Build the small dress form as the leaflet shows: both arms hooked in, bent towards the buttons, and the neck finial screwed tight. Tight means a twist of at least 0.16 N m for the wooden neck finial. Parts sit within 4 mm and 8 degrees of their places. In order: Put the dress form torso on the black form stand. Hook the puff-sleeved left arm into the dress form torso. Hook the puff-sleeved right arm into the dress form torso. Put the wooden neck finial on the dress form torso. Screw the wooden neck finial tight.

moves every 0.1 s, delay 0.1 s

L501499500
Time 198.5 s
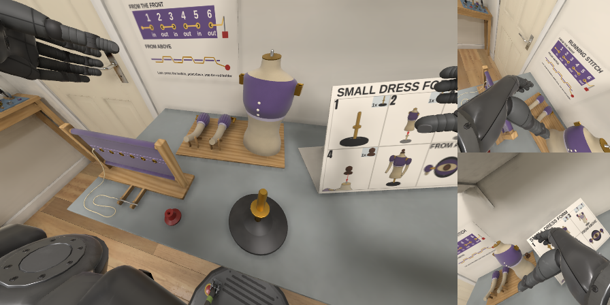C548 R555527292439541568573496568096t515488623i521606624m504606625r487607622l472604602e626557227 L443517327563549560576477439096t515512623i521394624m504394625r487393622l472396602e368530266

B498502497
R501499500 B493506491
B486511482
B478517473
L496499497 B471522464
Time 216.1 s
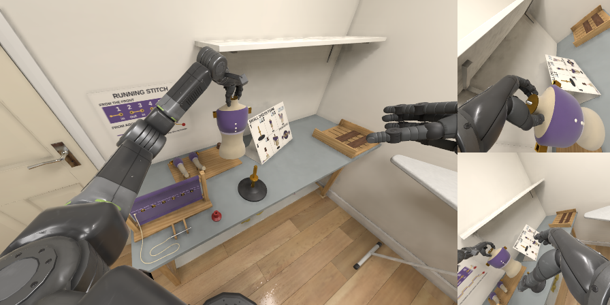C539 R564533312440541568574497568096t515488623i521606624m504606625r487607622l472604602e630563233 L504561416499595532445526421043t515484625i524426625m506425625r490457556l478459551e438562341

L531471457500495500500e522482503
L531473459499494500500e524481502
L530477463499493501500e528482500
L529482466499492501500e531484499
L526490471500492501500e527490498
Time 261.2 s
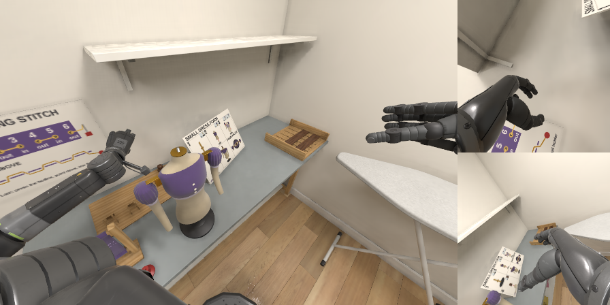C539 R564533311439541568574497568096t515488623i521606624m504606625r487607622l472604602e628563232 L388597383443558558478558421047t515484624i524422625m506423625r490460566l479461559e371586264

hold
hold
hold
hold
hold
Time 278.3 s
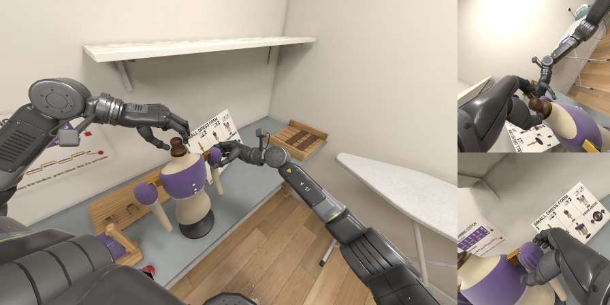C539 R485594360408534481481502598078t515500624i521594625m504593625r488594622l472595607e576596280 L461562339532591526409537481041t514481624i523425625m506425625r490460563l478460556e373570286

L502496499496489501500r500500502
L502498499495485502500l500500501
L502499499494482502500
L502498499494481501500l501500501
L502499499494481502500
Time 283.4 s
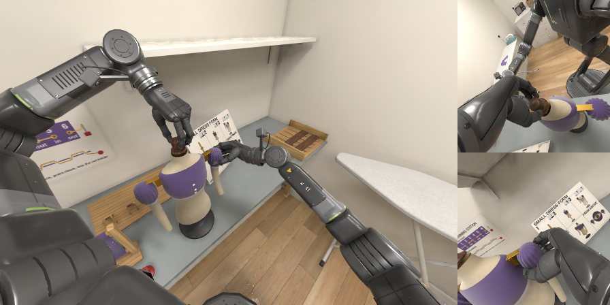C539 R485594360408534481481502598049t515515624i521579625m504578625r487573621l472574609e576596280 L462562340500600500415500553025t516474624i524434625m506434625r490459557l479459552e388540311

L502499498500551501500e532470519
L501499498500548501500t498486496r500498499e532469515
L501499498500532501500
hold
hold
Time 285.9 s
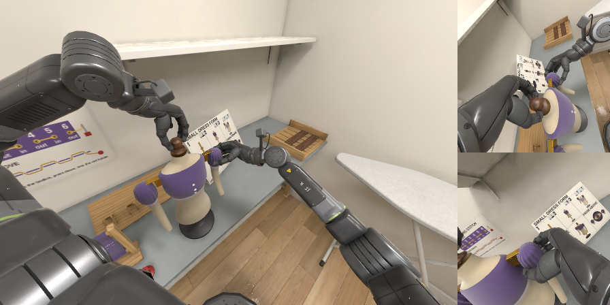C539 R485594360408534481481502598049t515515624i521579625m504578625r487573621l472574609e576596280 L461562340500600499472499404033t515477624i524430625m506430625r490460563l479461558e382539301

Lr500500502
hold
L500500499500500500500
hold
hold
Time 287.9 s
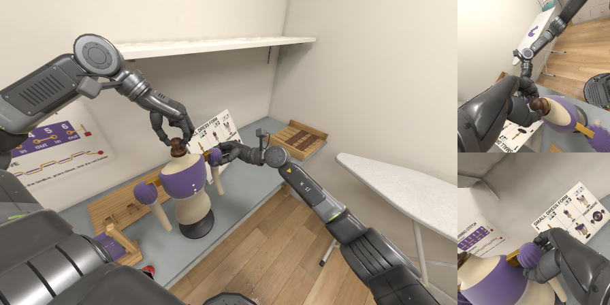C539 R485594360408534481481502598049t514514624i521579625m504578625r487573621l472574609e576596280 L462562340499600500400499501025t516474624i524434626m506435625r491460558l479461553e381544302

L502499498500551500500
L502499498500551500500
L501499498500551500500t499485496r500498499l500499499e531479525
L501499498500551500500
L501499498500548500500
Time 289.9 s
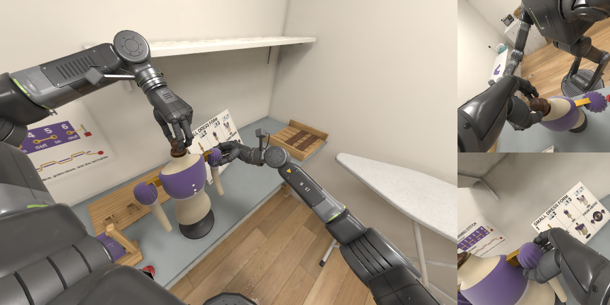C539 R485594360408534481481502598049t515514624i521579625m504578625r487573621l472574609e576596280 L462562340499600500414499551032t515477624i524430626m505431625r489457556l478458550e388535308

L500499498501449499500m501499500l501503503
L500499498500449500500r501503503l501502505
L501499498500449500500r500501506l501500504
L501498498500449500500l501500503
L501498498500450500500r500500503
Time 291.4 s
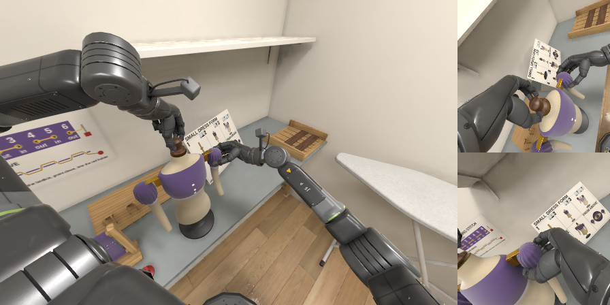C539 R485594360408534481481502598049t515514624i521579626m504578625r487573621l472574609e576596280 L461562340500600501499501400033t515477624i524429626m506429625r490460566l478461560e385530302

hold
Li500506500m500505500
L501499498500501500500t500499500i499502500m500501500
L501499498500512500500t501493498i499504498m500503498r500500499l501500499
L501499499499531500500t501487497i499507498m500506498r500500497l501500497
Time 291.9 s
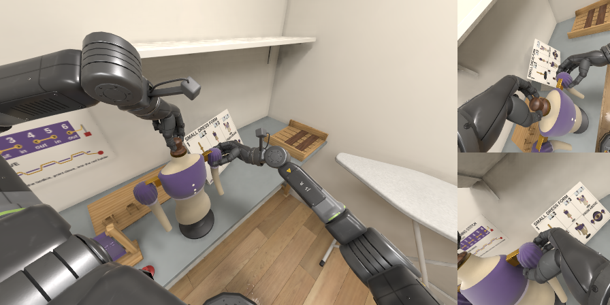C539 R485594360408534481481502598049t515514624i521579626m504578625r487573621l472574609e576596280 L461562340500600501498501400027t515475625i524433626m506433626r490460566l478461560e385530302

L500499499499545500500t501484495i499509497m500507497
L500499500500550500500t500485496r500500497l501500497
L501499499501552499500t500484496m500507498r500500497l501500498
L502498499500552500500l500500498
L502498499500552500500r500500497l500500498
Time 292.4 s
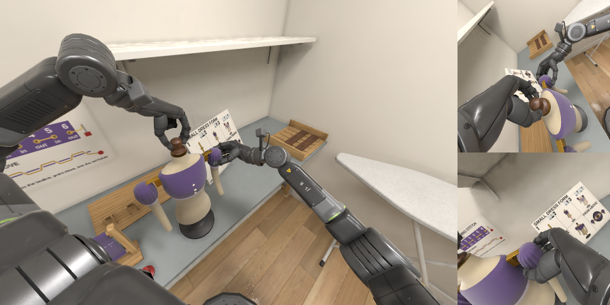C539 R485594360408534481481502598049t515514624i521579626m504578625r487573621l472574609e576596280 L462562340500600500431500427025t516474624i524434625m506434625r490460562l479460556e379547299

L502499499501551500500
L501499499501551499500r500499497l500499498e508486510
L501499499500551500500
L501499499500551500500
L502498498500551500500t500484496r500499498l500499498
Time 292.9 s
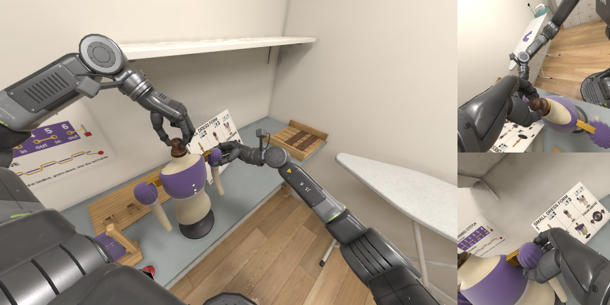C539 R485594360408534481481502598049t515514624i521579626m504578625r487573621l472574609e576596280 L462563340499600500400500510025t516474624i524434625m506434625r490460558l479460553e382542303

L502499498500551500500
L502499498500551500500e530478525
L501498498500551500500r499498499
L501499498500551500500
L501499498500540500500
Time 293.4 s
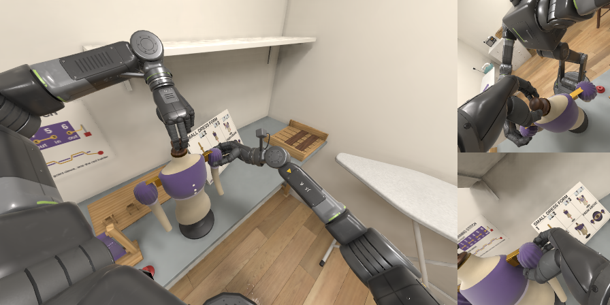C539 R485594360408534481481502598049t515514624i521579626m504578625r487573621l472574609e576596280 L462563340500600500447500585025t516474624i524434625m506434625r490458556l478459551e396529314

L501498498500521501500
hold
hold
hold
hold
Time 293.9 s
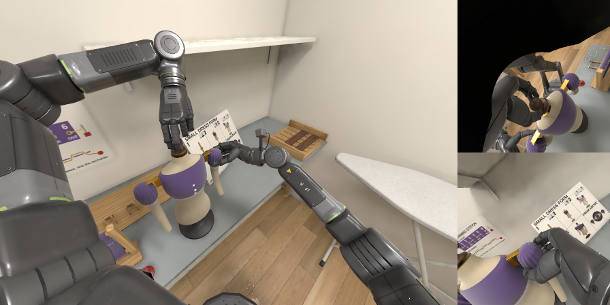C539 R485594360408534481481502598049t515514624i521579626m504578625r487573621l472574609e576596280 L462563340500600500481500598025t516473624i524434625m506434625r490457556l478459551e403525319

L501499498500499500500t499489497i499506499m500505498
L501499498501494500500t500497500i500502500m500501500
L500499498501478500500t500501500i500499500m500499500
L500499499500461500500t500501500i500499500m500499500
L499499499500451500500t501502500i500498500m500498500
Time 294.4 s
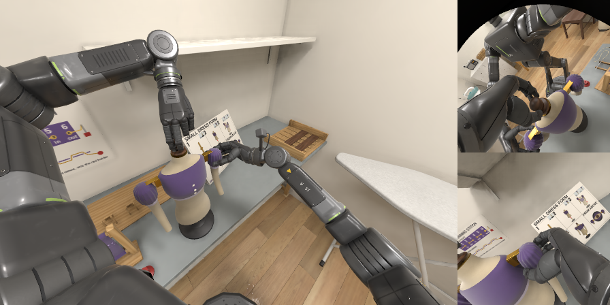C539 R485594360408534481481502598049t515514624i521579626m504578625r487573621l472574609e576596280 L462563340500600501461499592028t515475625i525432626m507433626r490457556l478459551e400526317

L499499498500449500500t501502500i500498500m500497500
L500498498501449499500t501502500i500497500
L501498498501449499500m500498500r500501501l500501501
L501499498500450500500i499499500r500501502l501502503
L501499498500450500500t499500500r500502506l501502505
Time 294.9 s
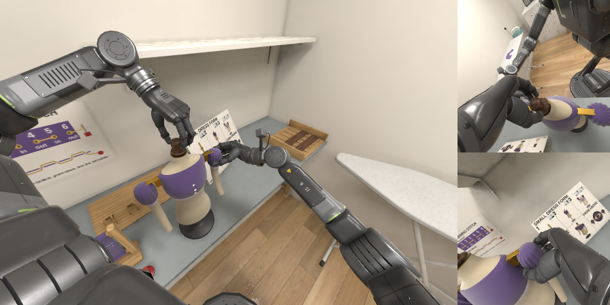C539 R485594360408534481481502598049t515514624i521579626m504578625r487573621l472574609e576596280 L462563340499600501403499525033t516477624i524429626m507430626r490458556l478459551e385537305

L501498499500449500500r500501504
L500498498500449499500
L500499498500449499500r500502503l500500502
L501499498500449500500
L501498498500449500500r500501503l500500502e503489503
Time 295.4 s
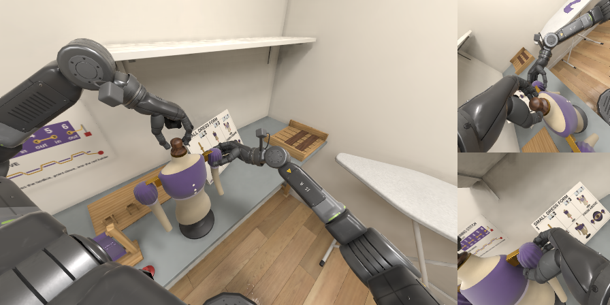C539 R485594360408534481481502598049t515514624i521579626m504578625r487573621l472574609e576596280 L461563340500600500420500440033t515478624i524429626m507429626r490460563l478461557e378549299

L501498498501449500500
L501499498500449500500l501500502
L501498499500452500500r500499501
L501499499500469500500r500499501
Lr500499501
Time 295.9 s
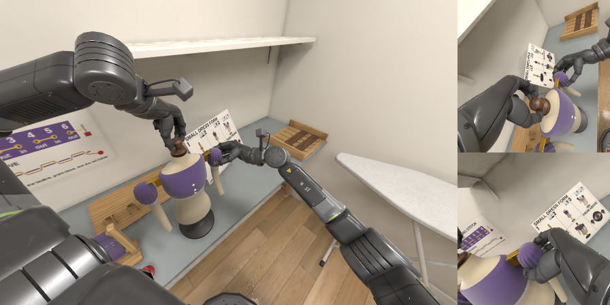C539 R485594360408534481481502598049t515514624i521579626m504578625r487573621l472574609e576596280 L461562340500600500494500400033t515478624i524429626m507429626r490460565l479461559e383534301

L500499498500498500500
hold
hold
Rt502517498r501499500 Lt500495500i500506500m500506500
hold
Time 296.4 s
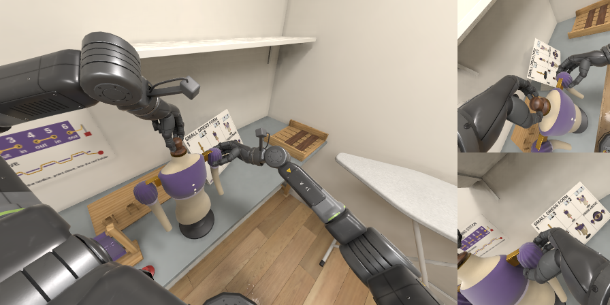C539 R485594360408534481481502598049t515514624i521579626m504578625r487573621l472574609e576596280 L461562340500600500499500400033t515477624i524429626m507430626r490460566l479461559e385530302

L501499499500501500500t500495500i500507500m500506500
L501499499500505500500t500497499i500503499m500502499
L501500498500522500500t501490498i499504499m500504498r500500498l500500499
L501500498500539500500t501484496i499507498m499506497r500500497l500500497
L500499499500549500500t501483495i499508497m499507497
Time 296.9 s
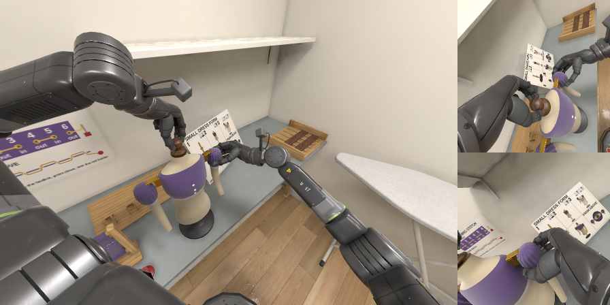C539 R485594360408534481481502598049t515514624i521579626m504578625r488573622l472574609e576596280 L461562340500600500478500402026t516474624i524433626m507434625r490460565l479461559e383534301

L500499500500551500500t500483495i499510497m500508497r500500497l501500497
L502499500500551500500r500500497
L502499499500551500500t500484496l501499498
L502499499501551500500i499509498r500500497l500499498
L501499499501551500500
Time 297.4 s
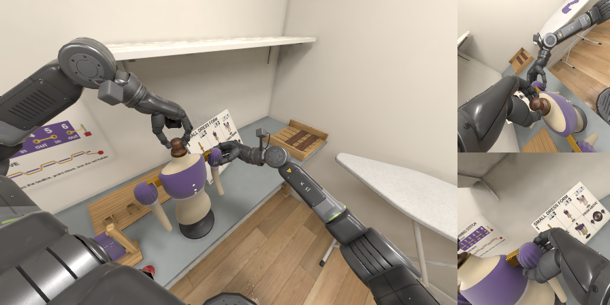C539 R485594360408534481481502598049t515514624i521579626m504578625r488573622l472574609e576596280 L462562340499600499410499457024t515474624i524434625m507435625r490460561l479460555e379548299

L501499499500551500500r500499497l500500498e511480513
L501499499500551500500
L502499498500552500500r500499498l500499498
L502499498500551500500
L502499498500551500500
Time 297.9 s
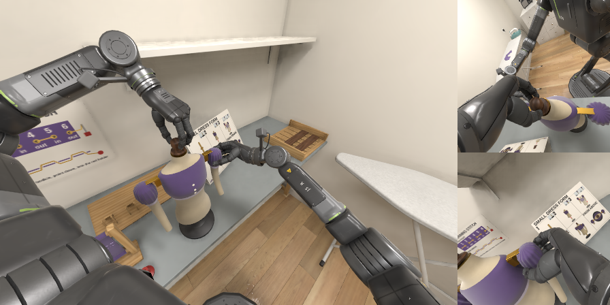C539 R485594360408534481481502598049t515514624i521579626m504578625r488573622l472574609e576596280 L462562340499600500411499545024t515474624i524434626m507435625r490459557l478459552e385537306

L501499498500551500500r500499499l500499499
L501499498500551500500
L501499498500548500500
L501499498500531500500r499498499
hold
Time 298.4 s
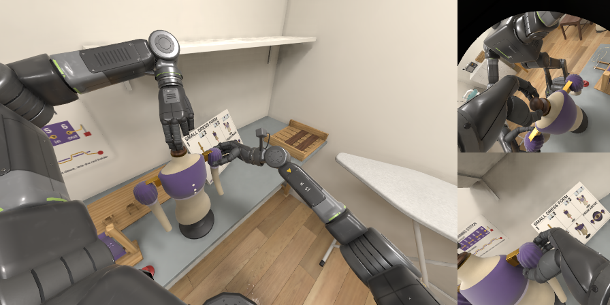C539 R485594360408534481481502598049t515514624i521579626m504578625r488573622l472574609e576596280 L462562340500600500476500597024t516474624i524434626m507435625r490458556l478458551e401525317

hold
L500499498
hold
Lt500486496i499507498m500506498
L502499498500499500500t500495499i499503499m500502499
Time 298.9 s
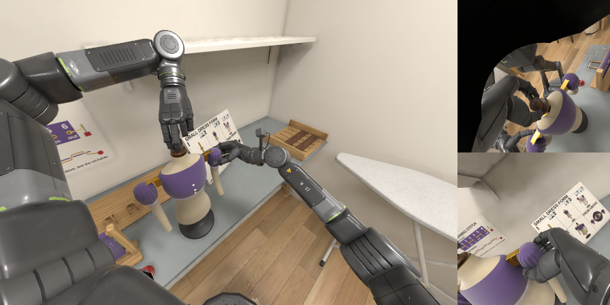C539 R485594360408534481481502598049t515514624i521579626m504578625r488573622l472574609e576596280 L462562340500600500481500598024t516474624i524434626m507435625r490457555l478458551e403524318

L501499498500496500500t500501500i500499500m500499500
L500499499500480500500t500501500i500499500m500499500e487509494
L500499499501462500500t500502500i500498500m500498500
L499499499501451500500t500502500i500498500m500498500
L499499498500449500500t500503500i500497500m500497500
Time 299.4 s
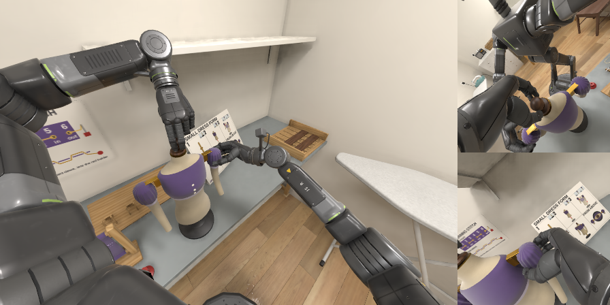C539 R485594359408534481481502598049t516514624i521579626m504578625r488573622l472574609e576596280 L462563340499600501447499585029t515476624i524432626m507432625r490457555l478458551e397527315

L500498498500449499500
L501498498500449499500t500501500m500498500r500501502l500501501
L501498498500449500500t500499500r500502506l501502505
L501499498500450500500i499500500r500502504l500502504
L501499498501450500500r500502506l501502505
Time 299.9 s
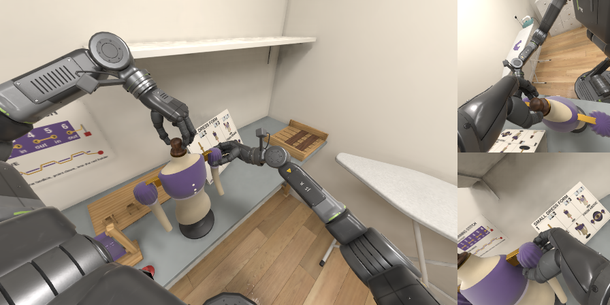C539 R485594360408534481481502598049t516514624i521579626m504578625r488573622l472574609e576596280 L462562340499600500400499509034t515478624i524429626m507429625r490458559l478460554e383540303

L500499498501449500500r500501505l501501504
L500498498500449500500l501501504
L501498498500449499500
L501498498500450500500r500500502l500500501e501491502
L501499498500449500500r500500501
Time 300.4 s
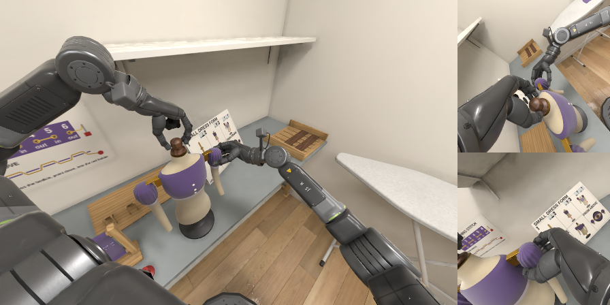C539 R485594360408534481481502598049t516514624i521579626m504578625r488573622l472574609e576596280 L462562340500600500431500427033t515477624i524429626m507429625r490460565l479461559e378548299

Rt500517497 L501499499500449500500
L501498499501451500500
L501498498501467500500
hold
hold
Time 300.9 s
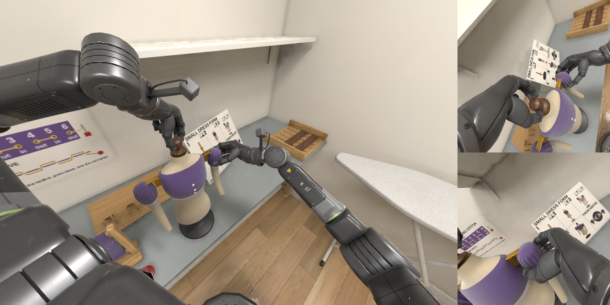C539 R485594360408534481481502598049t515515624i521579626m504578625r488573622l472574609e576596280 L461562340500600501498501400033t515477624i524429626m507429625r490460566l478461559e384530302

hold
L500499499500500500500
Lt500498500i500503500m499502500
Lt500495500i500506500m499505500
Lt500495500i500506500m500505500
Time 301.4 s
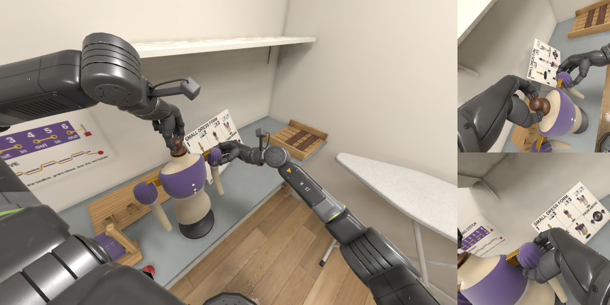C539 R485594360408534481481502598049t515514624i521579626m504578625r488573622l472574609e576596280 L461562340500600501499501400031t515476624i524431626m506430625r490460566l478461559e385530301

L501499498500501500500t500495500m500505500
L501499498500503500500t500497499i500503499m500501499
L501499498500518500500t500491498i499506498m500503498r500500499l501499499
L501499499499536500500t501485496i499508497m500506497r500500497l501500497
L500499499500548500500t501483495i499509497m500507497l501500497
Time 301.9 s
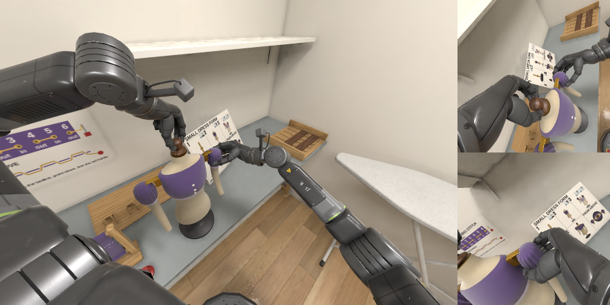C539 R485594360408534481481502598049t515514624i521579626m504578625r488573622l472574609e576596280 L461562340500600500481500402026t515474624i524434626m506434625r490460565l479461559e383533301

L500499500500551500500i499509498m500507498r500500497l501500497
L501499499500551500500t500486496m500506498r500500497l501500497
L502499499500551500500t500485496m500507498
L502499499501551500500r500500497l500500498
L502499499501551500500r500499497l500500498
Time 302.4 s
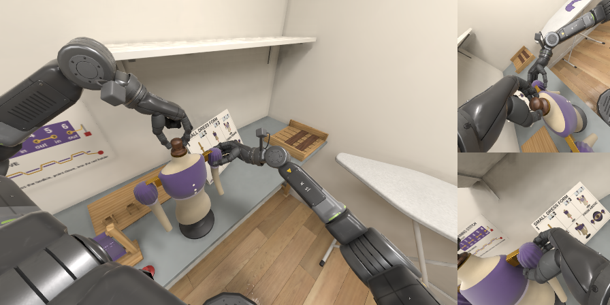C539 R485594360408534481481502598049t515514624i521579626m504578625r488573622l472574609e576596280 L462563340499600499411499454025t516474624i524434626m506434625r490460561l479461554e379548299

L502499499500551500500t501484496m500506498l500499498e509481511
L501499499500551500500
L501499499500551500500r500499498l500499499
L502499498500551500500
L502499498500551500500
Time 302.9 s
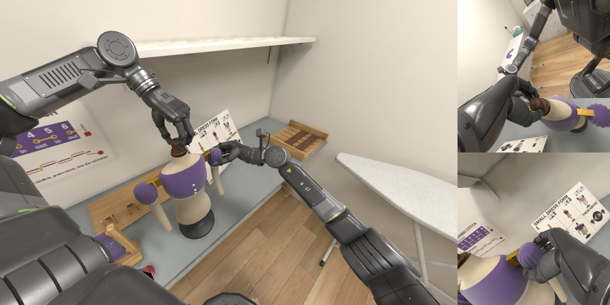C539 R485594360408534481481502598049t515514624i521579626m504578625r488573622l472574609e576596280 L462563340499600500409499542025t516474624i524434626m506434625r490459557l479460552e385537305

L502499498500551500500r500499499l500499499
L501499498500551500500
L501499498500550500500
L501499498500534500500
L501499498500516501500t499484495r499499499
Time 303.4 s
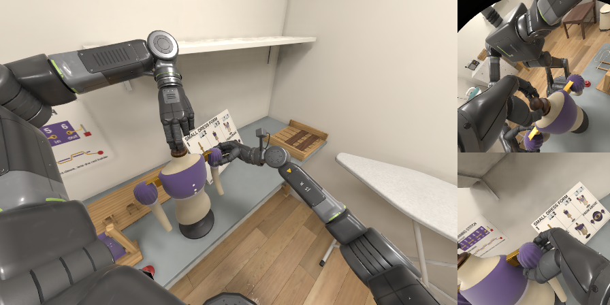C539 R485594360408534481481502598049t515514624i521579626m504578625r488573622l472574609e576596280 L462563340501600500474500597025t517473624i524434626m506434625r490458556l478459551e400525317

Rt502517498m499495500r500499500
Lt498486496m500505498
Lt498489498i499507498m500504499
Lt498491498i499506498m500503499
L501499498501498500500t500496499i500502499m500501499
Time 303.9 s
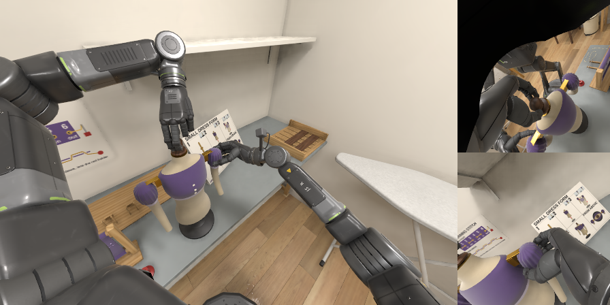C539 R485594360408534481481502598049t515515624i521579626m503578626r488573622l472574609e576596280 L462563340500600500481500598025t516474624i524434626m506434625r490457556l478459551e403524318

L501499498501495500500t501500500i500499500m500499500
L500499498500480500500t501501500i500499500e486509493
L500499499500462500500t500501500i500498500m500499500
L499499499500451500500t500502500i500498500m500498500
L499498498501449500500t500502500i500497500m500497500
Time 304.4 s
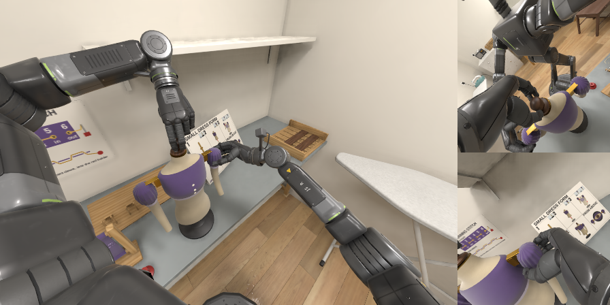C539 R485594359408534481481502598049t516515624i521579626m503578626r488573622l472574609e576596280 L462563340499600500447500585029t516476624i525431626m506433625r490457556l478459551e397526315

L500498498501449500500
L501499498500449499500i499498500r500501501l500501501
L501499499500449499500r500502504l500500503
L500499499500449500500l500501503
L500498498501450500500t499500500
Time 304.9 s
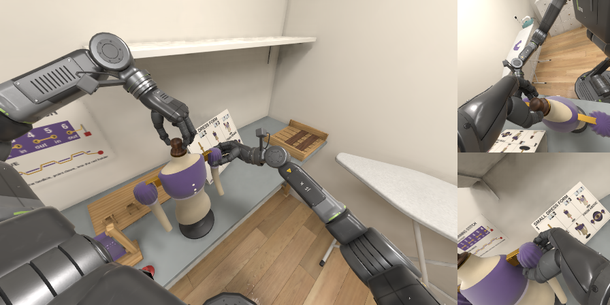C539 R485594360408534481481502598049t516515624i521579626m503578626r488573622l472574609e576596280 L462563340500600500400500510034t516478624i524428626m506430625r490459558l478459553e383539303

L501499498500449500500i500501500r500500502l501502503
L501498498500449499500m500499500l501501503
L501498498500449500500r500500502l501501503
Rt500516498m501495499 L501498498501449500500r500500502l501501502e502488501
L501499498501449500500r500500502l500500502
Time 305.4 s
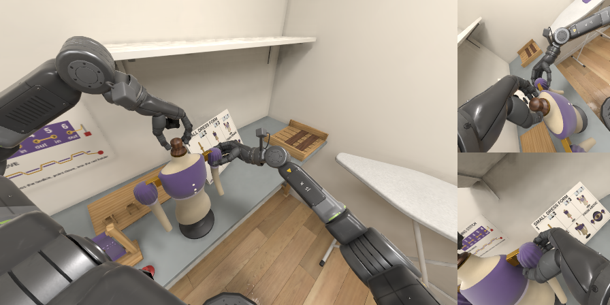C539 R485594360408534481481502598049t516515624i521579626m503578626r488573622l472574609e576596280 L462563340500600500431500427034t515478624i524429626m506429625r490459562l479461557e378548298

L501499498500449500500r500500502l500500502e513463508
L501499498500451500500r500500502
L501499499500468500500r500500502l501500501
hold
L500499499500497500500
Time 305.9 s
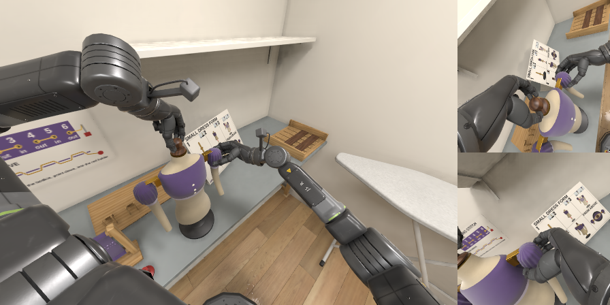C539 R485594360408534481481502598049t515514624i521579626m504578626r488573622l472574609e576596280 L461563340500600500498500400034t515478624i524429626m506429625r490459565l479461559e384530302

L500499498r500501501
hold
hold
hold
Lt500497500i500503500m500502500
L501499499500501500500t500495500i500506500m500505500
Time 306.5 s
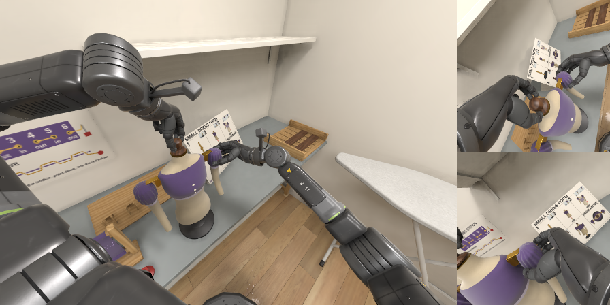C539 R485594360408534481481502598049t515514624i521579626m504578626r488573622l472574609e576596280 L461563340499600500499500400034t515478624i524429626m506429625r490460566l479461559e385529302

Lt500495500i500506500
L501499498500505500500t500498500i500506500m500505500
L501499498500522500500t500497499i500503499m500501499
L500499499500540500500t500490498i499505499m500503499r500500499l500499499
L500499499500548500500t500484496i499507498m500505498r500500497l500500497
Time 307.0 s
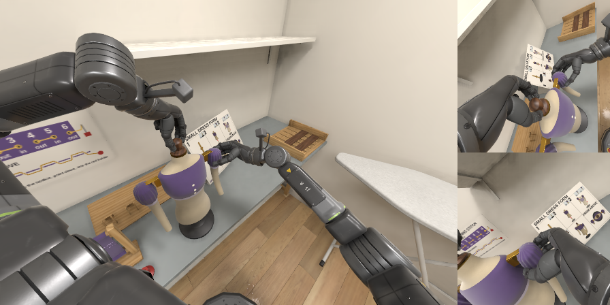C539 R485594360408534481481502598049t515514624i521579626m504578626r488573622l472574609e576596280 L461563340499600500478500402027t516475625i524434626m506433625r490460566l479461559e383533301

L500499499500550500500t500483496i499508498m500506498l501500497
L501499499500551500500t500483495i499510497m500508497r500500497l501499497
L502499499500552500500r500500497l501499497
L502499499500551500500
L501499499500551500500m499507498r500500497l500500498
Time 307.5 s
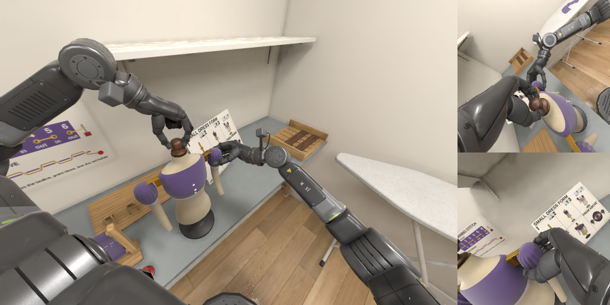C539 R485594360408534481481502598049t515514624i521579626m504578626r488573622l472574609e576596280 L462563340499600500410499457024t515474624i524435626m507434625r490460561l479460555e378549299

L501499499500551500500
L502499499500551500500r500499497l500500498e516474517
L502499499500552500500
L502499499500551500500
L502499499500551500500r500499499l500499499
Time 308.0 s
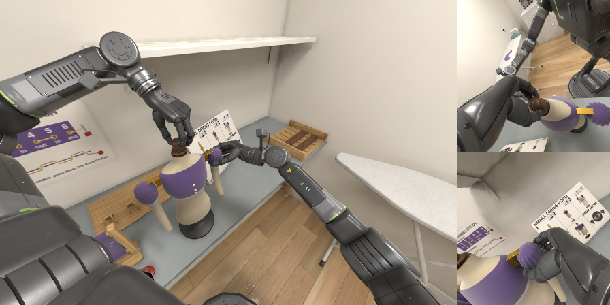C539 R486594360408534481481502598049t515514624i521579626m504578626r488573622l472574609e576596280 L462563340499600500411500545024t516474624i524435626m506434625r490459558l479460552e385537306

L502499498500551500500
L502499498500552500500
L501499498500548500500r500499499l500499499
L501499498500532501500
hold
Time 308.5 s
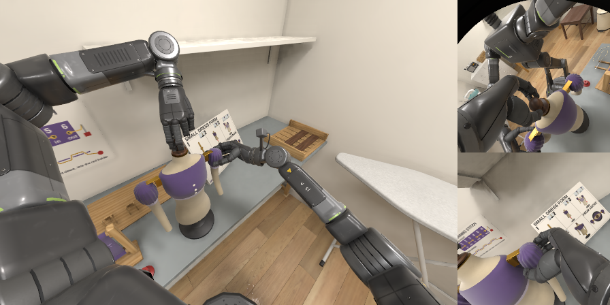C539 R485594360408534481481502598049t514514624i521579626m504578626r488574622l472574609e576596280 L462563340501600500476501597024t516473624i524435626m506434625r490458557l478459551e401525317

hold
Rt502517497r500499500
hold
hold
L501499498501499501500t499488497i498507498m500505498r500499500
L501499498501494501500t500496499i499502499m500502499
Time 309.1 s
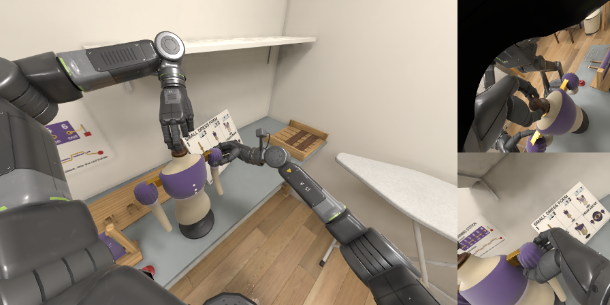C539 R485594360408534481481502598049t514515624i521579626m504578626r488574622l472574609e576596280 L462563340500600499481501598024t516473624i524435626m506434625r490458556l478458551e403524318

L500499498501478501500t500501500i500499500m500499500r500501500
L500499498501460500500t500501500m500499500r500501500
Rt503516498r500498500 L499499499500451500500t500502500i500498500m500498500
L499499499500450500500t501502500i500498500m500498500
L500499498500450500500t501502500i500498500m500498500
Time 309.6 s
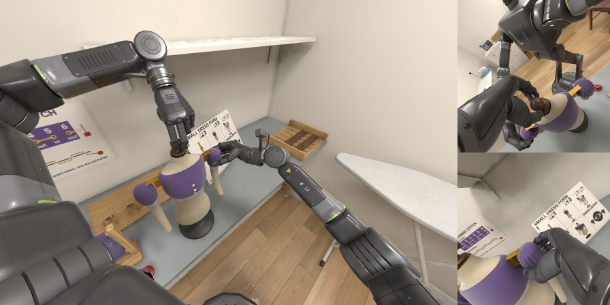C539 R485594359408534481481502598049t515515624i521579626m504578626r488573622l472574609e576596280 L462563340500600500437500578029t515476624i525432626m506432625r490458556l478458551e394528312

L501498498501449500500e471533477
L501498498501449500500m500499500
L500498498501450500500
L500499498500449499500
L501499498500449499500i500499500
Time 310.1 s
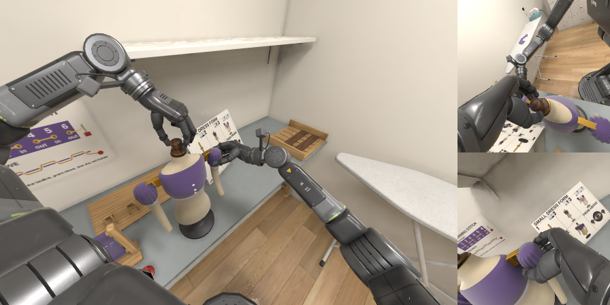C539 R485594360408534481481502598049t516514624i521579626m504578626r488573622l472574609e576596280 L462563340499600500400499499033t516478624i525430626m506430625r490458556l478458551e381543301

L501499498500449500500t499500500r500502503l500501503
Rt500517497 L501498498500449500500i499499500r500501506
L501498498500449500500l501502506
L501499498500449500500r500500503l500501504e507474505
L501499498500449500500r500500502l500500502
